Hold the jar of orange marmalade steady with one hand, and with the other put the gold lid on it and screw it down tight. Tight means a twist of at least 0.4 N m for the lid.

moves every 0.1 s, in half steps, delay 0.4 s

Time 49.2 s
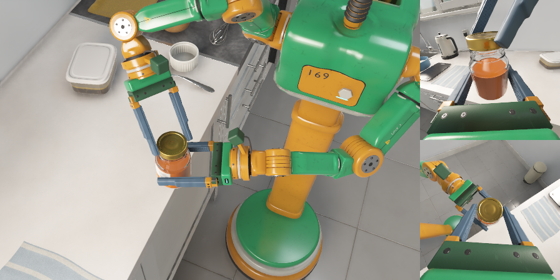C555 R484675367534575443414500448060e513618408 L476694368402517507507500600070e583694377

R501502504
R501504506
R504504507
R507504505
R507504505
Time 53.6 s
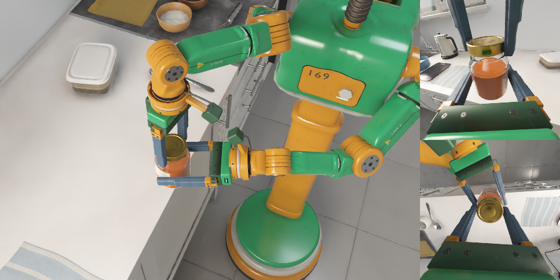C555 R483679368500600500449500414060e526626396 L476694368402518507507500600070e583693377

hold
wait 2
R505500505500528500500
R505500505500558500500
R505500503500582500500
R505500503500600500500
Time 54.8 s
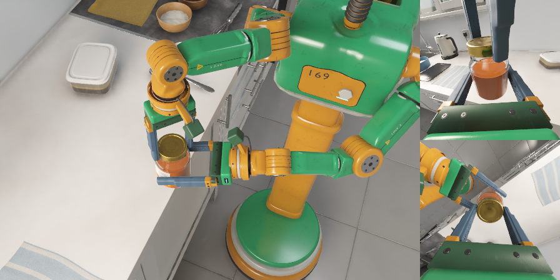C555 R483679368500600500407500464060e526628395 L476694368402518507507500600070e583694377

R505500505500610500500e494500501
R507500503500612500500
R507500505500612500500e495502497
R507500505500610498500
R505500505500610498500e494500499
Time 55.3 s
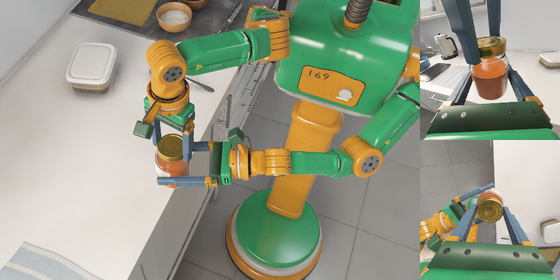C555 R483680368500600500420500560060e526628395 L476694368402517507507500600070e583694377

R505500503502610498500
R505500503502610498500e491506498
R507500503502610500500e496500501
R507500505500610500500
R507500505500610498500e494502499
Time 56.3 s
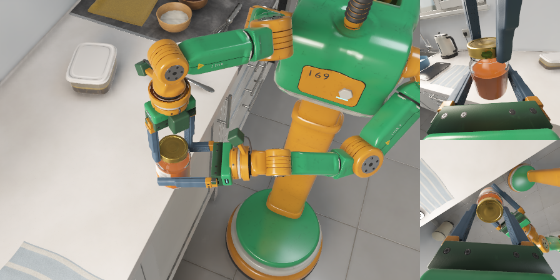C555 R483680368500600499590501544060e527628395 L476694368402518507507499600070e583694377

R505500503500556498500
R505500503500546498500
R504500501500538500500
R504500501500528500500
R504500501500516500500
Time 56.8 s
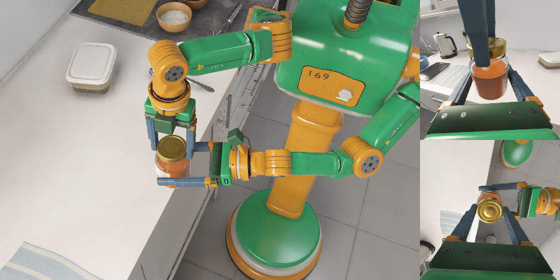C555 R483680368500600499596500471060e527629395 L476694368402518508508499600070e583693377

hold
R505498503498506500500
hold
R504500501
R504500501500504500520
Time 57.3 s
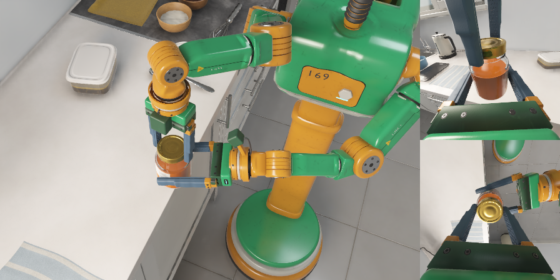C555 R483680368500600500587500451060e527630394 L476694368402518509509499600070e583693376

hold
hold
hold
R505498503500496500500
R505498503500476500500
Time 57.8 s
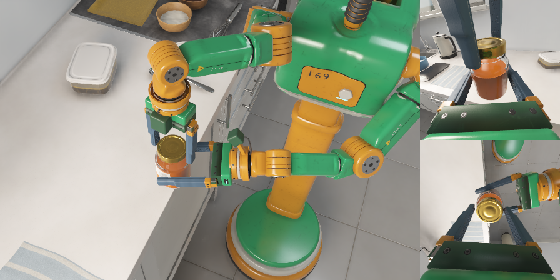C555 R483680368500600500586500450079e527630394 L476694368402518507507500600070e583693376

R505500505500450500500e495490505
R505500505500426500500
R505498503500408502500
R503498503500402502500
R503500503500400502500
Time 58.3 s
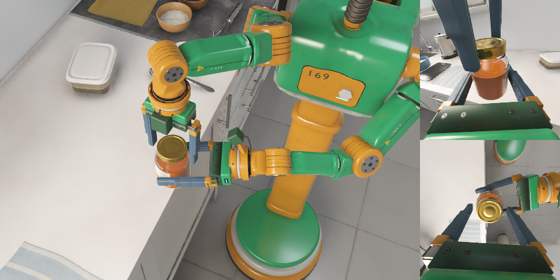C555 R483680368500600500592500460080e527630394 L476694368402518507507500600070e583694377

R505500503500400502500
R505498503500400502500e490488510
R505498503500400500500
R505498503500400500500
R502498502500400502500
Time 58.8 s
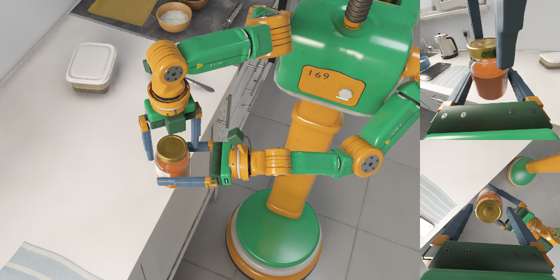C555 R483680369500600500590500544080e527627396 L476694368402518507507500600070e583693377

R504500501498400502500
R505500503500400502500
R505498503500400502500e486490511
R505498503500400500500
R503498503500400500500
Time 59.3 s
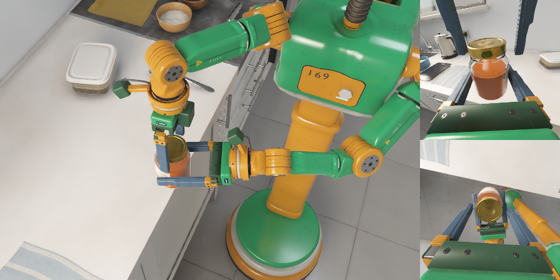C555 R483680369501600500518499598080e525624398 L476694368402518507507500600070e583694377

R503500503500400502500e494500499
R505500503498404502500e503504495
R506498501491414504500
R504496501481428508500
R504496501469448509500
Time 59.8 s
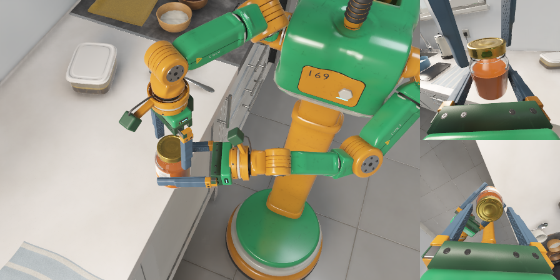C555 R483680369501600501431500573080e523621401 L476694368402518507507500600070e583694377

R504496501459462507500
R504494499454470506500e510466545
R504494499454472504500e498476537
R504496499453472502500e481482535
R504498499455472500500e464486533
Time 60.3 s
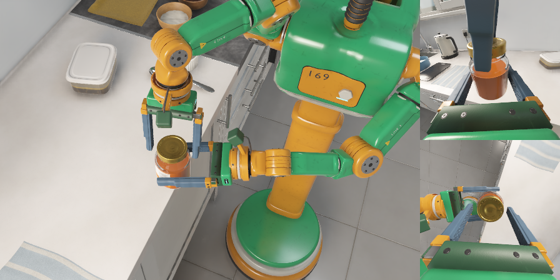C555 R483680368498598483401501515080e527616406 L476694368402518507507500600070e583694377

R504498499463476498500e458494522
R504498501473482498500e461500511
R504498501485490499500
hold
R506498501500500500500
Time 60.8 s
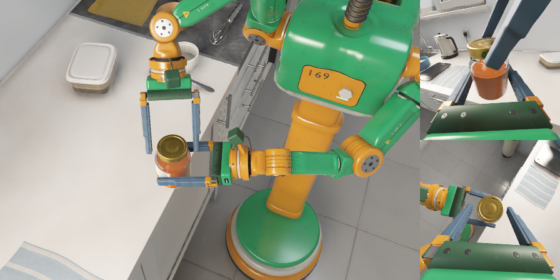C555 R483679368506582443401500489080e525609417 L476694368402518507507500600070e583694377

hold
hold
R502510502e493508487
R502524498e491514477
R504540489e487522462
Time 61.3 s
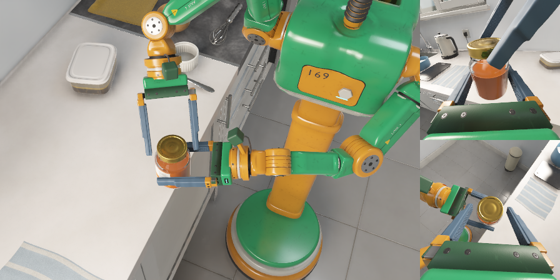C555 R484679367511576436401500483080e521609420 L476694368402518507507500600070e583694377

R505552485e487530452
R505552487e489532451
R506540490e493530461
R505520497e497518478
hold
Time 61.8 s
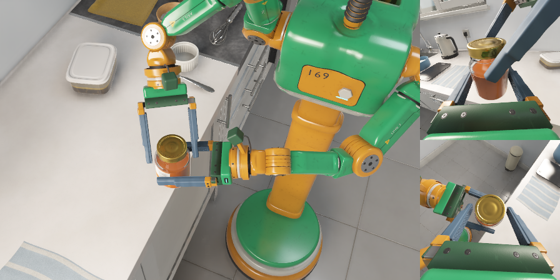C555 R483685366511576436401500483080e519611415 L476694368402518506507500600070e583694377

hold
hold
R504500501
hold
R504500501500500500460
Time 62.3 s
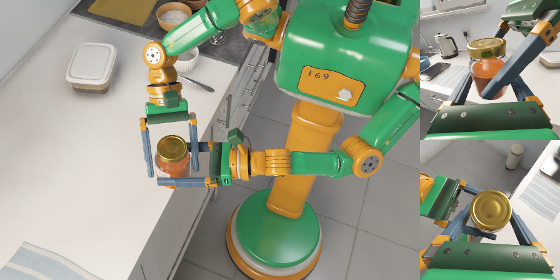C555 R484693364511576436401500483080e518616408 L476694368402518507507500600070e583694377

R505498503500500500460
R503498503500500500460
R503498503500500500490
R502498502500500502490
R502498502500500502490
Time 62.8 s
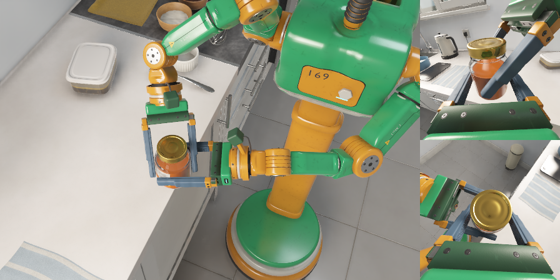C555 R484693363511576436401500483071e518617408 L476694368402518507507500600070e583694377

hold
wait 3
L507498503500500500510
hold
R504498501
hold
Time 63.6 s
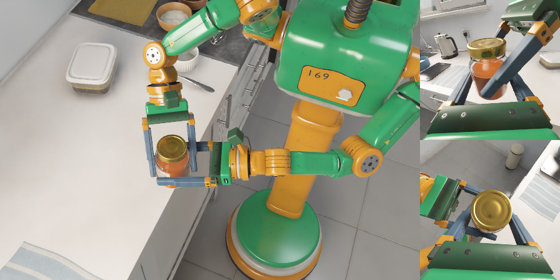C555 R484693364511576436401500483072e518617408 L476694368402518507507500600070e583694377

L519496502
L547492500
R489494505498504500500 L571486499
R462490506498512500500 L584484500
R436488514500520500500 L580486501
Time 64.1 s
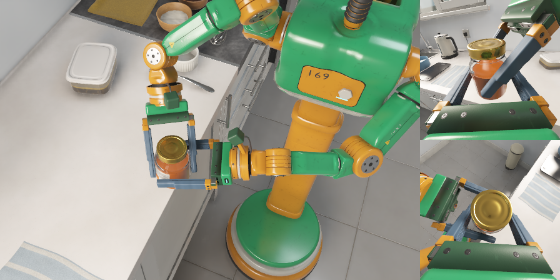C555 R484693363511576436401500483072e518617407 L476694368402518507507500600080e583694377

R413488525500528500500 L566490500
R410488547500532502500 L541492501
R417490568500534502500 L519496504
R433492585500534502500
R449494593500534502500
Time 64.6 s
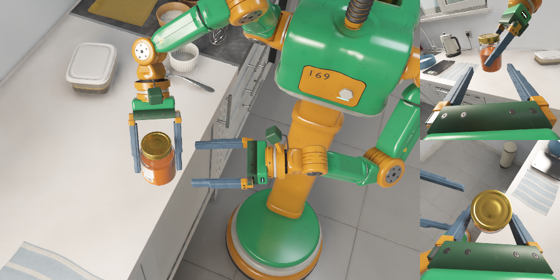C555 R474691365505576435400501493072e514618408 L495690366402518506506500600080e596701375

R458496599500534502500
R461498601500532502500
R461498601502532500500
R459500601502534500500
R460510599502532500500
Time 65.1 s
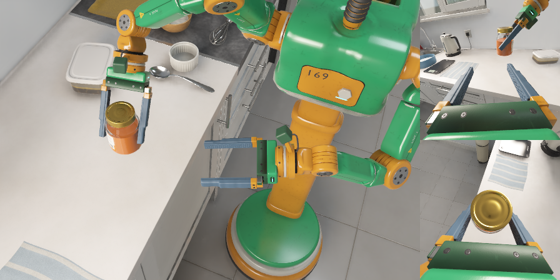C555 R454690385485575436403500523072e506617414 L498690367402518507507500600080e600702374

R464526596502530500500
R470548578502524502500
R483574553
R494592528e447544536
R501600512502502500500
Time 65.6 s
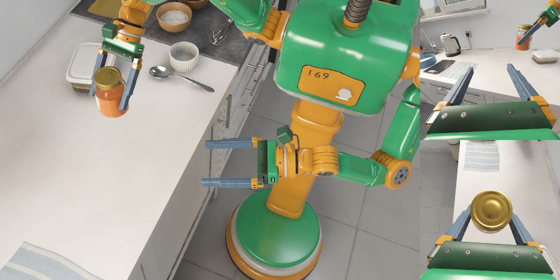C555 R443692411468576443413501549072e500617424 L498690366402518507507500600080e601702374

R505594505
R509586504
R509572504
R507556505
R507534505
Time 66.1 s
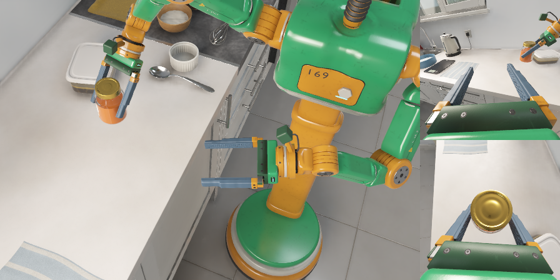C555 R438715420463576446417500556072e486627434 L498690366402518507507500600080e601702374

R507512503
hold
hold
hold
hold
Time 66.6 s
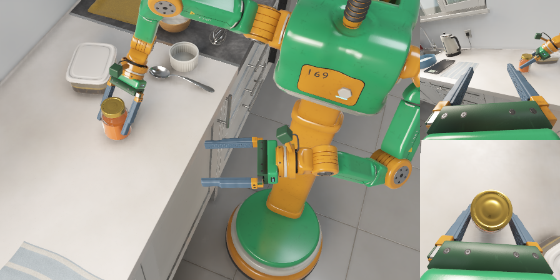C555 R439730420463576446417500556072e479639439 L498690366402518507507500600080e601702374

R502496500
hold
hold
hold
R504498501
R504502501
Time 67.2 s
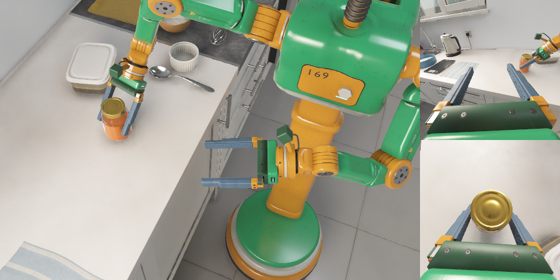C555 R439730420463576446417500556072e479639439 L498690366402518507507500600080e601702374

R505504503
R505504503
R504504501
R504504501
R504504501
R504504501
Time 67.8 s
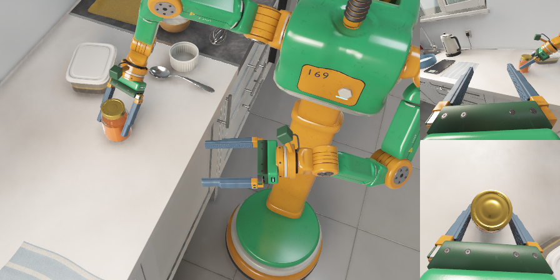C555 R438731420463576446417500556072e479640440 L498690366402518507507500600080e601702374

R505504503
R504496501
hold
hold
hold
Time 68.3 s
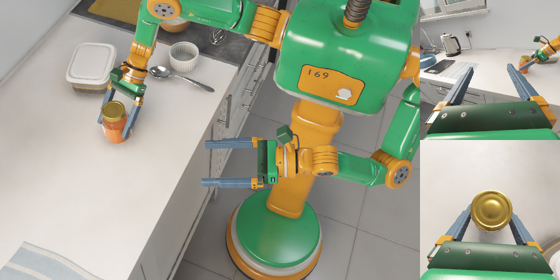C555 R438733420463576446417500556072e478642440 L498690366402518507507500600080e601702374

hold
hold
R504498501500500500510
hold
hold
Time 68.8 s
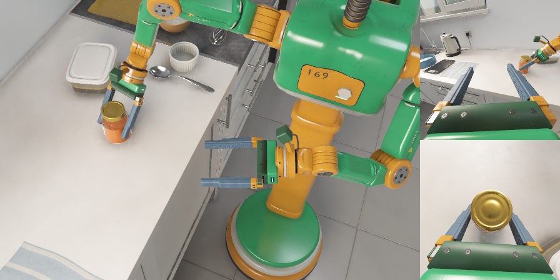C555 R438733420463576446417500556072e478641440 L498690366402518507507500600080e601702374

hold
R503498503
R511486512
R520466524
R528450535
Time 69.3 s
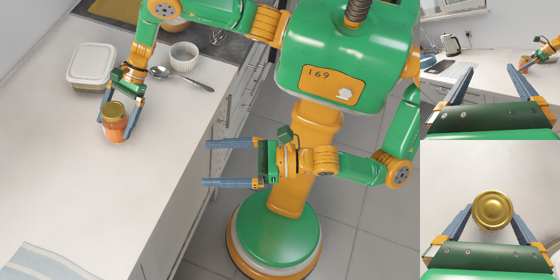C555 R439733420463576446417500556080e478641440 L498690366402518507507500600080e601702374

R532438542
R532438544
R529444541
R524456534
R520464524
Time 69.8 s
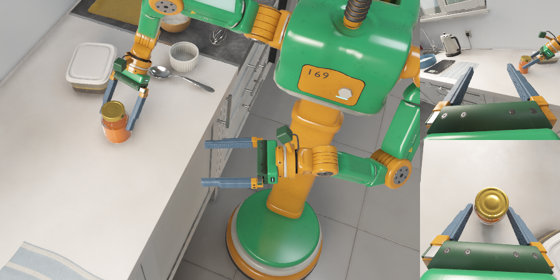C555 R442727424463576447418500557080e480637439 L498690366402518507507500600080e601702374

R514478515
hold
hold
hold
hold
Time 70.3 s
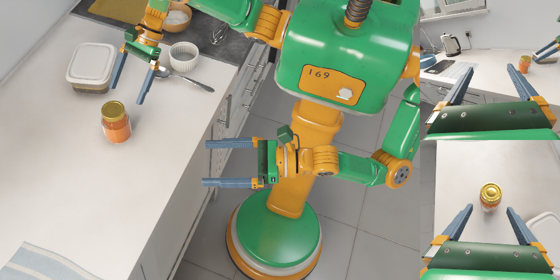C555 R448713434463576447418500557080e485629437 L498690366402518507507500600080e600702374

hold
R503500503
hold
hold
hold
hold
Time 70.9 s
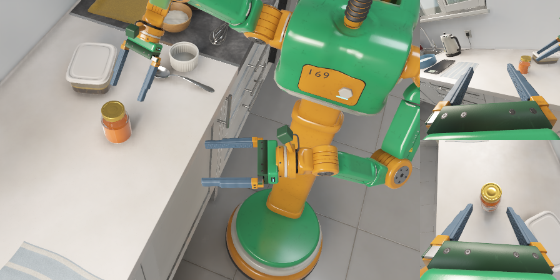C555 R449712435463576446418500557080e485629437 L498690366402518507507500600080e601702374

R502498502
hold
hold
hold
hold
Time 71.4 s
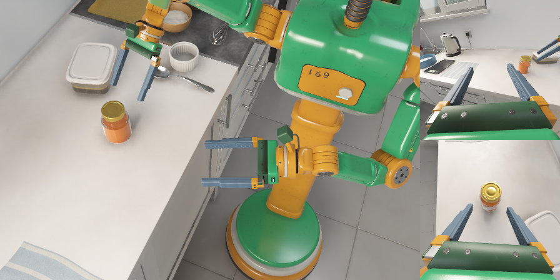C555 R449713435463576446418500557080e485629437 L498690366402518507507500600080e601702374

hold
hold
hold
hold
hold
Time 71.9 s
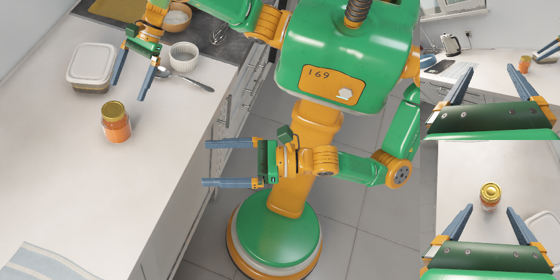C555 R449712435463576446418500557080e485629437 L498690366402518507507500600080e601702374

done
